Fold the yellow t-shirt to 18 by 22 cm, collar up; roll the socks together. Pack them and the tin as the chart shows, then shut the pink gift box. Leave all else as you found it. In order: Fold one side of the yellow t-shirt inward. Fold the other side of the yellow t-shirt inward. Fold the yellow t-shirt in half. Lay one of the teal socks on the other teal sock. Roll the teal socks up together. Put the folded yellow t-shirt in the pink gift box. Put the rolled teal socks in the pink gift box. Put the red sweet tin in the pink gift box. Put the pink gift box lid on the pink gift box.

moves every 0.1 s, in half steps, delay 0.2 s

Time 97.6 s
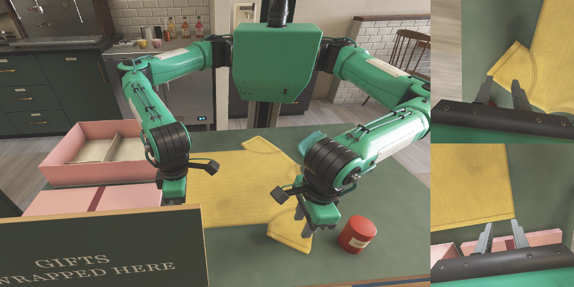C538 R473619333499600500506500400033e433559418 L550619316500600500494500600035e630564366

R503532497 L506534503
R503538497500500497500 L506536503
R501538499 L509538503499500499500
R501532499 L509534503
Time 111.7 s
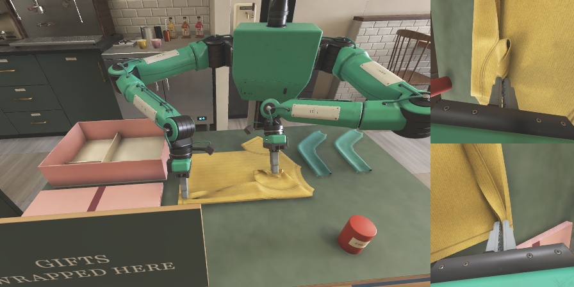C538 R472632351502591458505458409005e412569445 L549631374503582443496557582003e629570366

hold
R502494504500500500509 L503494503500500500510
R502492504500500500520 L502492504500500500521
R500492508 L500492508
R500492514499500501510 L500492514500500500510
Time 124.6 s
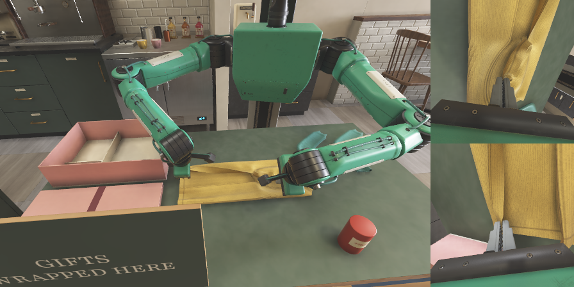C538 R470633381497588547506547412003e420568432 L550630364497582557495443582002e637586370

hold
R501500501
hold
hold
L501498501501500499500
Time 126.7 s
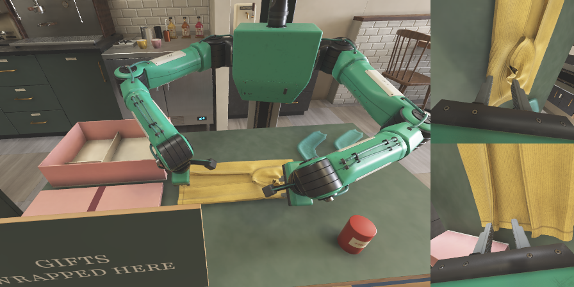C538 R471628370497588547506547412035e427562424 L550625353497582557495443582035e633580368

hold
hold
R509496505499504501500 L503498503499504501500
R514494508496508504500 L506498503497508503500
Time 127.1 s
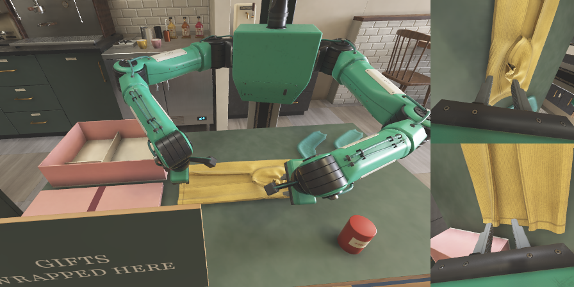C538 R471626369497588547506547412035e427560423 L551623352497582557495443582035e633580368

R520492511493510504500 L507496501494510503500
R523490511493512504500 L507496501493512504500
R529488511493516504500 L507496501493514507500e503490500
R533488512490518505500 L510496501493516507500e507478498
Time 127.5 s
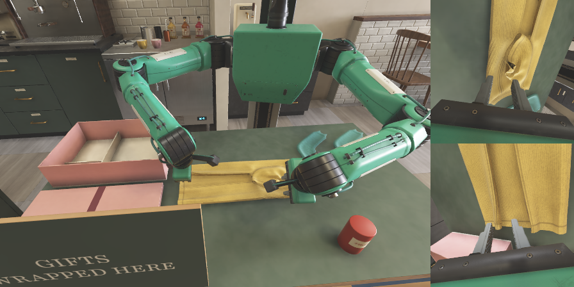C538 R474625371498590544499544410035e426560424 L551623353499584555501445584035e634580368

R536488515490520505500 L511496503490518507500e507472496
R539488515489520506500 L511496503490520507500e510480498
R541486514487522507500 L510494501490520507500
R546486516487524507500 L511498500489520509500
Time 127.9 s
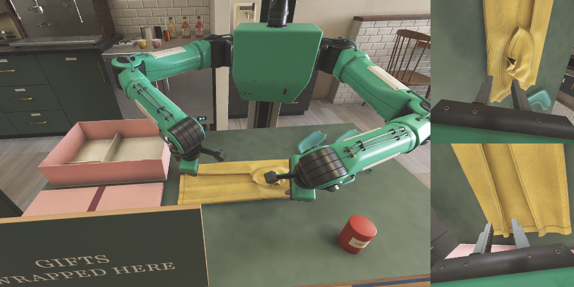C538 R480623373500592539486539409035e425558425 L553622353500586551513450586035e636576368

R549486516489524506500 L513498501489524509500
R551488516487524507500 L514496502489524509500
R553490517485526507500 L511496503488524510500
R556490517485528507500 L511498503488526510500
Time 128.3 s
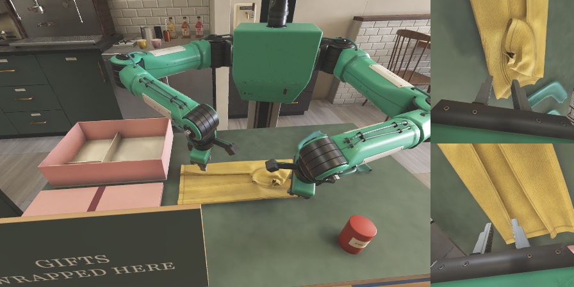C538 R490620376501595530468529410035e425556425 L556622352503590543531458586035e638574368

R557492515486528509500 L511498503488526510500
R558496517485528507500 L513498501488526510500
R563498518486530503500e522488480 L513500501488528510500
R564498517487530502500 L511498503488528510500
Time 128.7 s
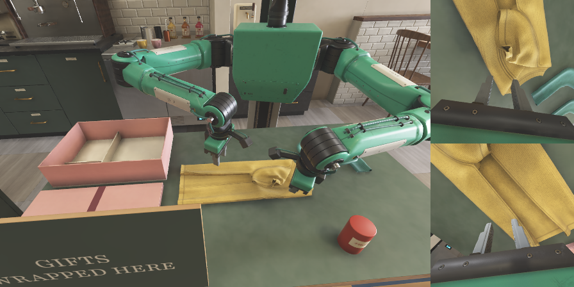C538 R502618379499598519448516416035e428554423 L558622353503594534550469581035e642573368

R568500518489532500500 L511498503486528512500
R570500519487532499500 L513498501486528512500e524494506
R571500518487532499500 L513500504488528510500e520492505
R570500516487532499497 L511498503489528509500
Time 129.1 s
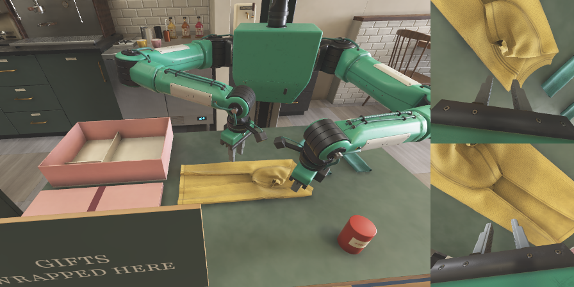C538 R519618383501600508427506432035e435552416 L561622353501597522571483569035e649573370

R568502515489530497500 L511500503492528506500
R568502515489530497500 L513502504492528503497
R567504514487530499500 L513504504492528500497
R565504512487528499500 L511502505493528502500
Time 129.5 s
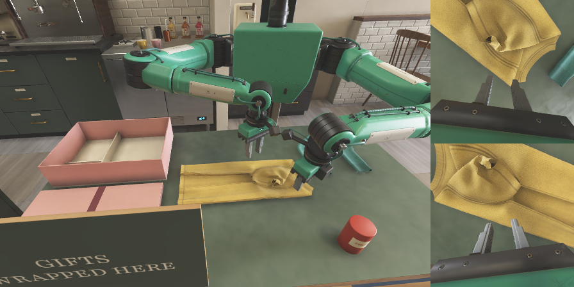C538 R533619385502600499415502448035e443551410 L563622353499599515583492555035e652572371

R561504511489526497500 L510502504493526502500
R558504511490526499500e556496473 L510504504493526502500
R553504508490524499500 L509504503493524502500
R548504507491522497500 L509504503493522502500
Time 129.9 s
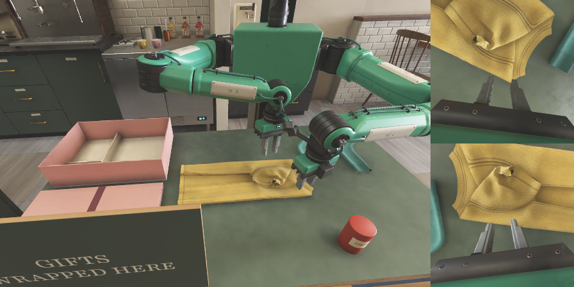C538 R547620388502599490405499468032e455552403 L566623353501600509593496536032e655572372

R544508506494518497500 L506504505494520503500
R540512505494514497500 L504504504494518503500
R536514506494512497500 L506504503494516500500
R531514505494510497500 L506502503494514500500
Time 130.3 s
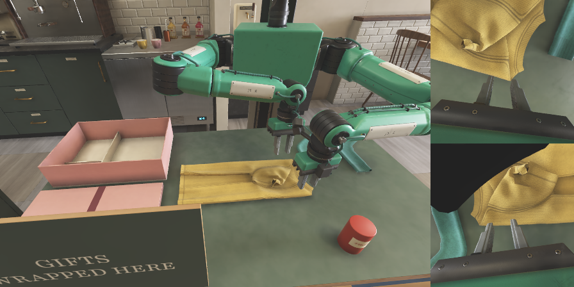C538 R560622389501599483401498486032e469553397 L568625354500600504598499518032e658572373

R526512502497508497500 L504502504496512502500
R520508502497506497500 L502502504499510501500
R510504504 L500500503
hold
